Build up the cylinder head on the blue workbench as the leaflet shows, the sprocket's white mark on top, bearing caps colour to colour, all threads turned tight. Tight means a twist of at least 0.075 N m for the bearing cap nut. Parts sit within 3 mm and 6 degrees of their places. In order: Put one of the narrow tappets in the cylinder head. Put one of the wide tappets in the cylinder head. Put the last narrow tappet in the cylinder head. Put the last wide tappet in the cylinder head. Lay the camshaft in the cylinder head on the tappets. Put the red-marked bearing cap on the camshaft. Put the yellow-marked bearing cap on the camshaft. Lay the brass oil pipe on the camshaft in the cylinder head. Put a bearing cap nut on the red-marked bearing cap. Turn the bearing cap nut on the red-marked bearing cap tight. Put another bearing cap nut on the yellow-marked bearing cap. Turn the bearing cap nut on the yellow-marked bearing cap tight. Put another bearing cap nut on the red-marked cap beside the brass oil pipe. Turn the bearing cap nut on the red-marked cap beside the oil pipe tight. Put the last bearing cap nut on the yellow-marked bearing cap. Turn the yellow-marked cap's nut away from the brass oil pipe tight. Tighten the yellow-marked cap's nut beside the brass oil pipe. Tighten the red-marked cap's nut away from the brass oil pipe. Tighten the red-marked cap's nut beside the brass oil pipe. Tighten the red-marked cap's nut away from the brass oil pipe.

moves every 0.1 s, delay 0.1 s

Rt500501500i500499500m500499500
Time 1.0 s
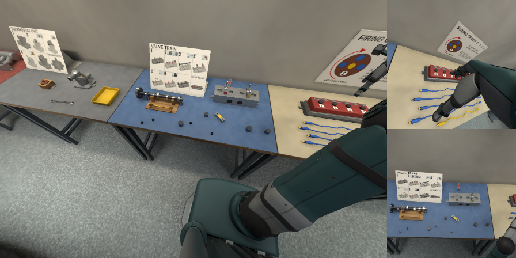C558 R666585353500600500576500565096t515488623i521606624m504606625e579539275

R496500502501499498500t500512501i500488501m500488500
R489501504504498496500t500512501i500486501
R479502505506497493500t500514501i500487500m500488500
R471503506509496490500t500512500i500488500m500488500
R463509506510495489500t500512500i500488500m500488500
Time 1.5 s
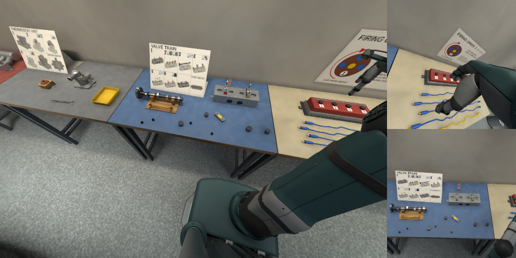C558 R661585355508599507573490567074t515503625i521590625m504593625e574536271

R457516505511494489500t500512500i500488500m500488500
R455524503510494490500t500504500i500495500m500494500
R457532501509494492500t500503500i500496500m500495500
R461538501507494494500t500503500m500496500
R465542500504495497500i500499500
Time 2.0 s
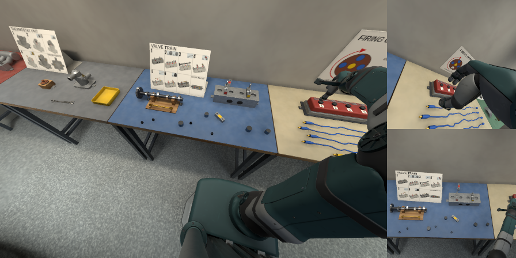C558 R640597357524594526562465570049t515514625i521577625m504579625e558531259

R468544499502495498500t500503500i500497500
R470546498502495499500t500509499i500494499m500497499
R472546496501496500500t500501500i500501500m500499500
R474547495499496501500i500503500m500501500
R475546494498497502500m500501500
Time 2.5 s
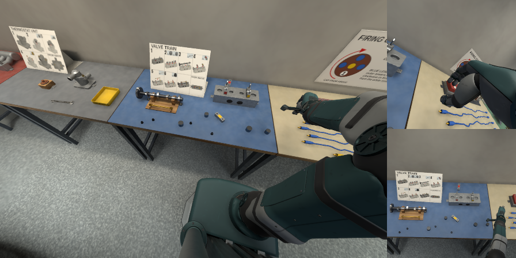C558 R624620356524592532555460574039t515520624i521574625m504575625e557531259

R476544493498497502500m500501500
R479539492498497502500
R482533493498498502500
R486526494498498502500
R489521495
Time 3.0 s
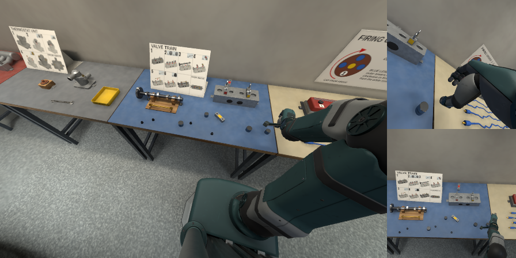C558 R614641352520593530552464578043t515518625i521576625m504576625e561532266

R493514496499499501500
hold
R499501500
hold
hold
R500502502498500501500
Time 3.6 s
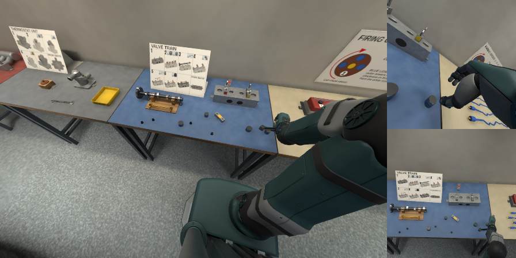C558 R611646350519594529552466579044t515518625i521576625m504576625e563533269

R501505504496499502500
R502507505493500504500
R503508505490500506500
R503508505489500507500
R502508504488500508500
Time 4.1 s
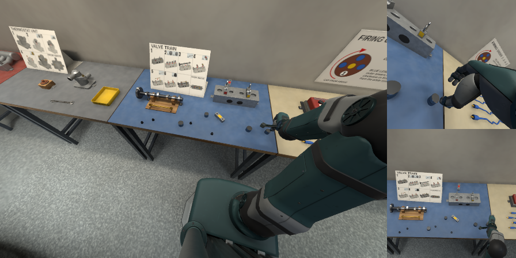C558 R612649352513597520553477582044t515518625i521577625m504576625e564534272

R502508503489500507500
R502507503491500506500
R501509502493500505500
R501511502496500503500
R500510501498500501500
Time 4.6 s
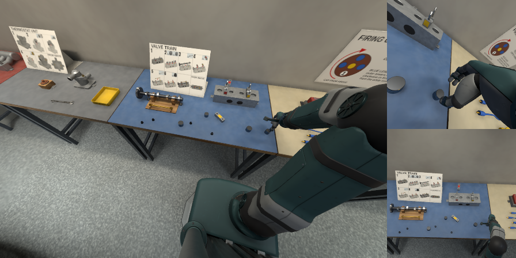C558 R612653353501600502554498584044t515518625i521577625m504576625e567536276

hold
hold
R500501500
R501506500
R501512499500501500500
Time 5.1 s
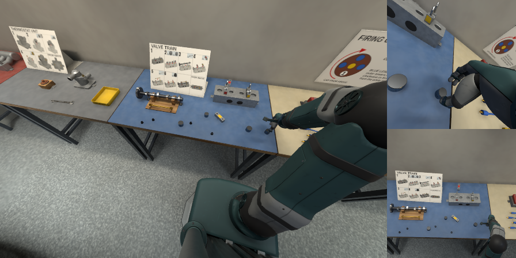C558 R612656353500600500554500584044t515518625i521577625m504576625e568537278

R500515499
R500516500
R500513500
R500509500
R500504500
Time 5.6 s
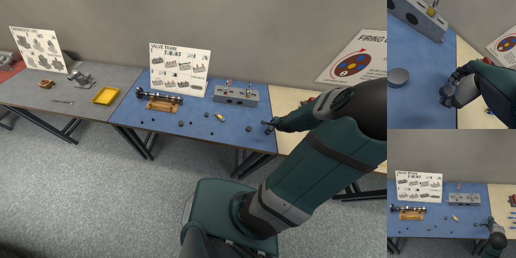C558 R612663353500600500555500584044t515518625i521577625m504576625e571540283

hold
R500500500
R500500500500500500500
Rt500506500i500495500m500495500
hold
Rm500495500
Rt500505500i500496500m500495500
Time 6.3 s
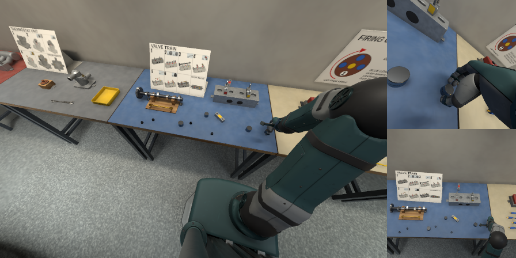C558 R612664353500600500555500584036t515522625i521573625m504573625e572540284

Rt500504500i500496500m500495500
Rt500504500i500496500m500495500
Rt500505500i500496500m500495500
Rt500505500i500496500m500495500
Rt500500499i500495500m499500500
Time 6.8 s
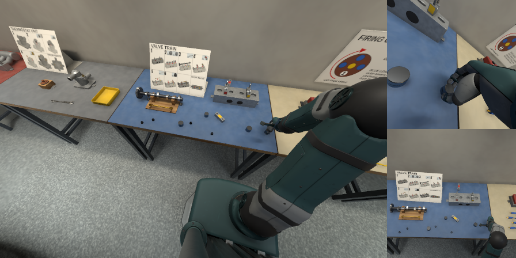C558 R612664353500600500555500584024t515527625i521567625m504566625e572540284

Rt500504499i500499500m500499500
Rt501511497i500496498m500497498
Rt501516496i500493498m501495498
Rt501512497i500494498m500496498
hold
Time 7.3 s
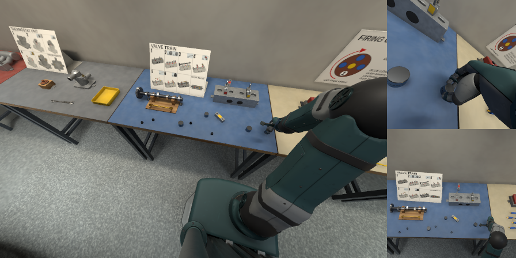C558 R612664353500600500555500584021t516529624i521566625m504565625e572540284

Rt500510497
hold
hold
R499490502501500500500
R497479505502499499500
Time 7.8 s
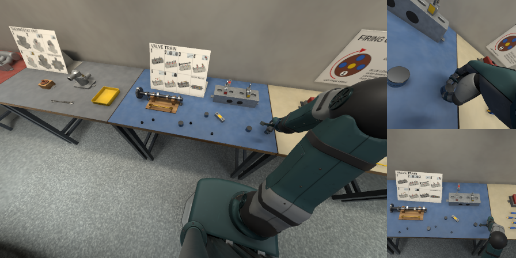C558 R612664353500600500555500584021t515529624i522566625m504565625e572540284

R493471511506497496500
R490470518511496493500
R489472522514495492500
R487475523514495492500t501511497i499493498
R485473528513494493500t501513497i499492498m501495499
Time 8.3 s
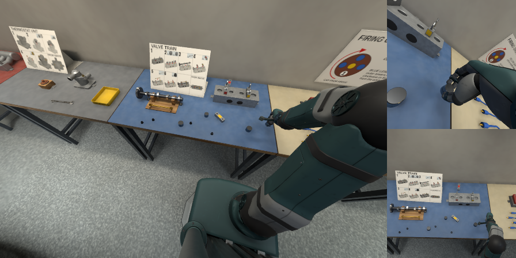C558 R609651360508599514549484585021t515529624i522566625m504565625e566536277

R483471534511493495500
R481469539507493497500t501510498i500494499m501496499
R481470542503493499500t501512497i500493498m500495498
R480472543501493500500t501511497
R479474544501493500500t501513496i499492498
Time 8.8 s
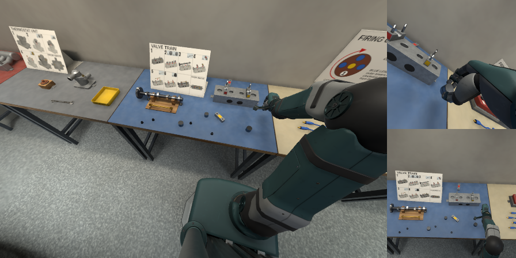C558 R601636379513594531537467587021t516529624i522566625m504565625e562535277

R478477545502493500500t501514496i499491498
R478481547502493500500t501515495m500495498
R478487549501493500500t501515496i499490497
R478495548498494500500m501494498
R480505543492495502500
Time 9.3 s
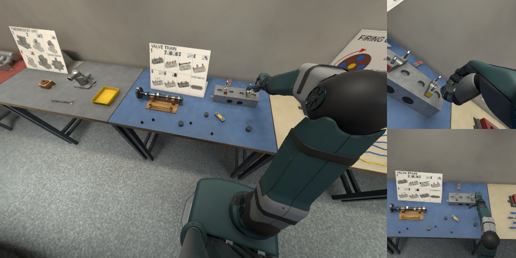C558 R590625403509594533526466590020t516530624i521566625m503565625e560539287

R484515537487496504500
R489522527484497504500
R493525518484498504500
R496527511487499503500
R497528507490500502500t500510497i500494498m500496499
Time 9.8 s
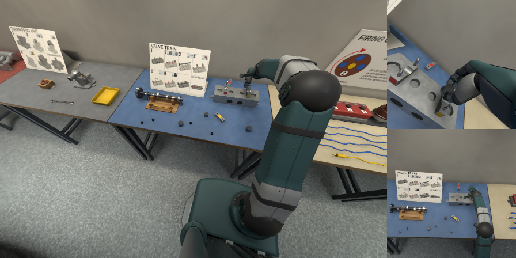C558 R583633419502599511521489597020t516529624i521565625m504565625e562551305

R498525504494500501500
R499520501
R500511500500500500500
hold
hold
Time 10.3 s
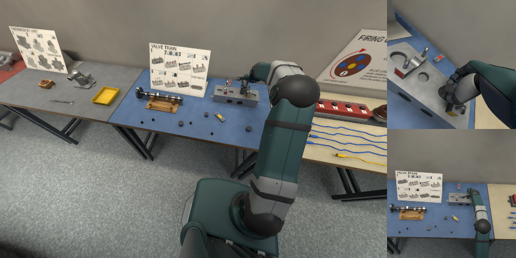C558 R582644421500600501521500598021t516529624i521565625m504565625e563558312

hold
R500501499
R501503500499500500500
R501504500
R501505500
R500506500
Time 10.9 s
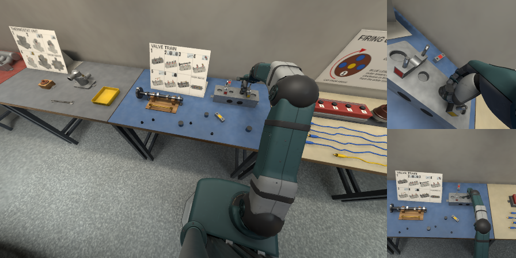C558 R582645421500600500521500598021t516529624i521565625m504565625e563559312

R500506500
R500506500
R500505500
R500506499
R500504499
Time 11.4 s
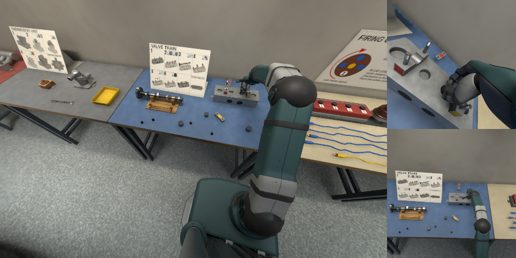C558 R582648421500600500521500598021t515529624i521566625m504565626e563560313

hold
hold
Rt500509498i500494499
Rt500504499i500497499m500498499
Rt500499500i500501500m500501500
Rt500497500i500503500m500503500
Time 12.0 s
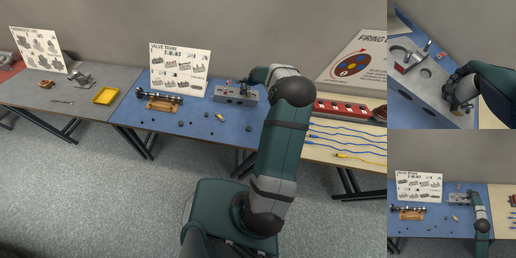C558 R582650421500600500521500598022t515529624i521566625m504565626e563560313

R500500500t500496500i500504500m500504500
Rt500494500i500505500m500506500
Rt500496500i500503500m500504500
R500500500i500501500
hold
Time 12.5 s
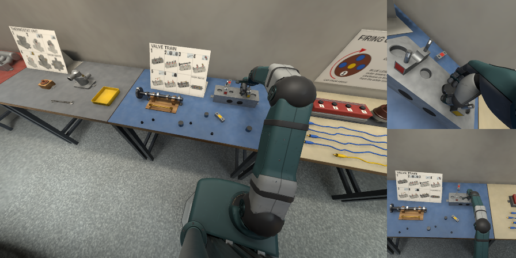C558 R582650421500600500521500598034t515523624i521572625m504572626e563560314

R500493500
R500483500
R500476500
R500476500
R500484500
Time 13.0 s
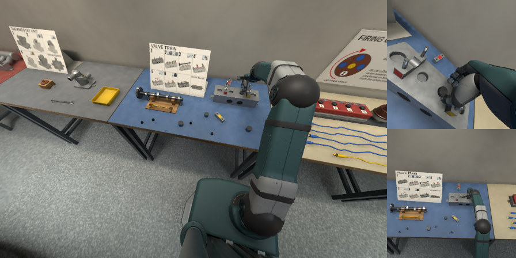C558 R582642421500600500521500598034t515523624i521572625m504572626e563558312

R500493500
hold
hold
R500491496502500500500t500492500i500507500m500507499
R500483490504500499500
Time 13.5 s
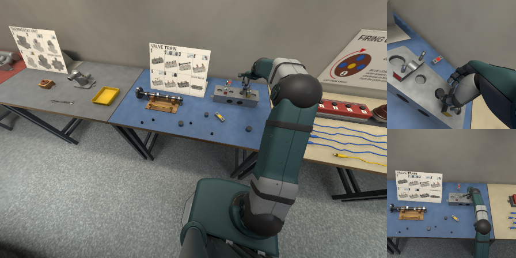C558 R582639421500600500521500598034t515523624i521572625m504572626e563557311

R501481481509501498500
R501485473513501497500m500502500
R501491467515501497500
R501496463516502497500
R501501458514502497500
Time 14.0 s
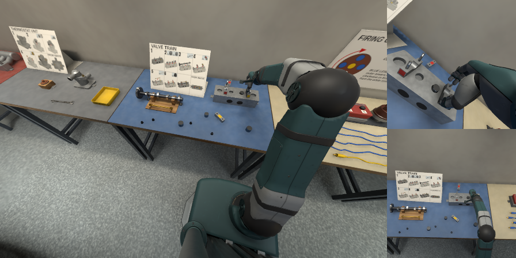C558 R583632409505598521522479595049t515515624i522579625m504579625e561545297

R501504453510502497500
R502508450504502499500
R502511450500503500500
R502514451497503501500
R502517452495503501500
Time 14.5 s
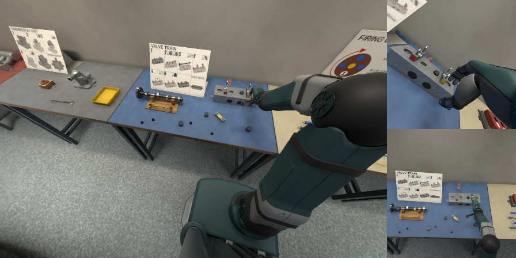C558 R583635384509594533525466591049t515515624i522579625m504579625e558536279

R503519457490503503500
R504519464486503505500
R503519471484503505500
R503520475484502505500
R503522480486502504500
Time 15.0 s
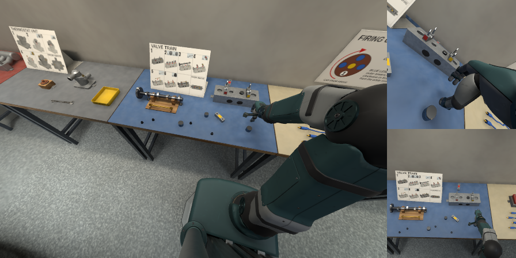C558 R584645364504599513532487594049t515515624i522579625m504579625e557533271

R502523484490502503500
R501522490494501502500
R501518496
R501510499499500500500
hold
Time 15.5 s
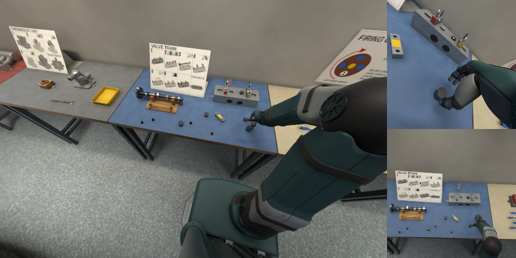C558 R584656358500600500534500594049t515515624i522579625m504579625e559535276

hold
R500500500
R500502500
R500506500
R501511500
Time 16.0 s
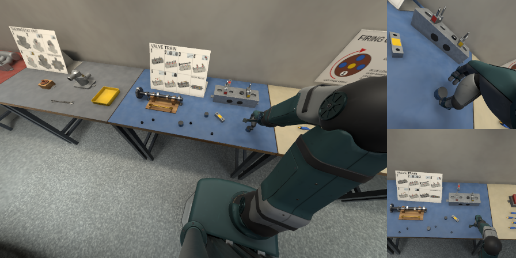C558 R585656358500600500534500594049t515515624i522579625m504579625e560535277

R501515500
R500516500
R500513500
R500509500
R500504500
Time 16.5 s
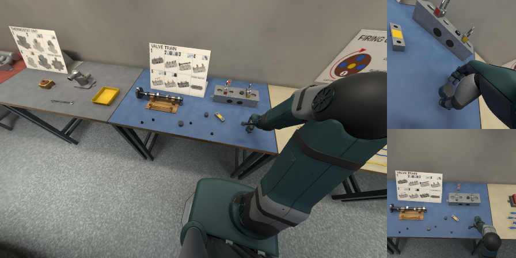C558 R585664358500600500534500594049t515515624i522579625m504579625e562537283

hold
hold
Rt500506500i500495500m500496500
hold
Ri500495500m500496500
Rt500504500i500496500m500496500
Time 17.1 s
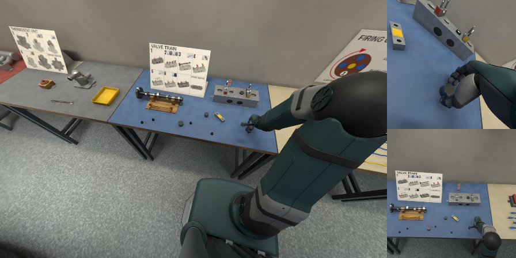C558 R585664358500600500534500594040t515520624i521574625m504575625e562538284

Rt500504500i500496500m500496500
Ri500496500m500496500
Rt500504500i500496500m500496500
Rt500504500i500496500m500496500
Rt500504500i500496500m500496500
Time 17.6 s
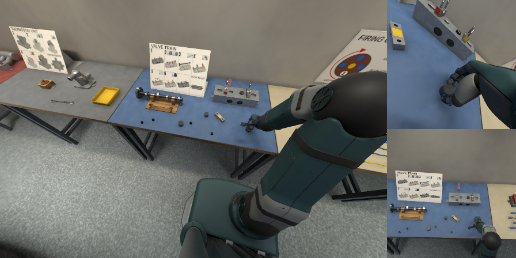C558 R585664358500600500534500594030t515524624i521569625m504569625e562538284

Rt500499500i500501500m500496500
Rt500503499i499498499m501500500
Rt500509498i499494499m500499500
Rt501513497i499492498m500498499
hold
Rm500496498
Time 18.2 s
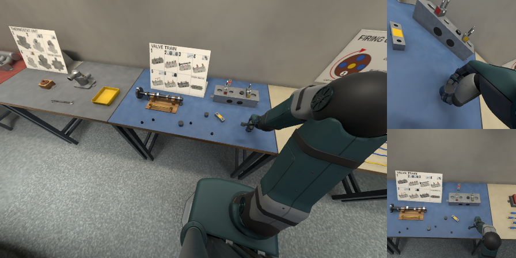C558 R585664358500600500534500594026t515526624i521567625m504568625e562538284

Rm500496499
Rt501512497i500492498
hold
hold
R501491502t501513497
R502481505502500500500i500491498
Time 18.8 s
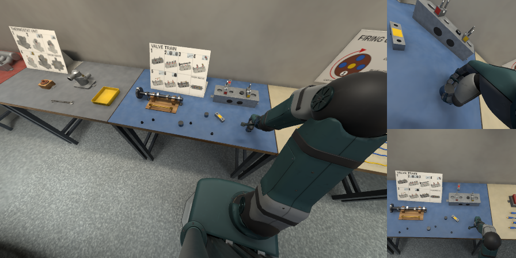C558 R585664358500600500534500594026t515526624i521567625m504567625e562538284

R504475513506500498500
R506474521511500496500t501514497
R507477526514500495500t501515496i499490497m501495498
R508480527516500495500
R510481532515500495500
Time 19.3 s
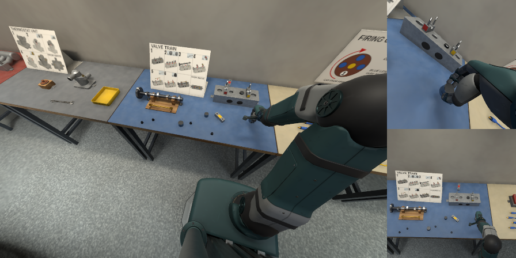C558 R588652368505598517533483593025t515527624i521567625m504567625e560536279

R511480537512499495500
R512480542508499497500
R513481545
R513482547500500500500
R513484547497499501500
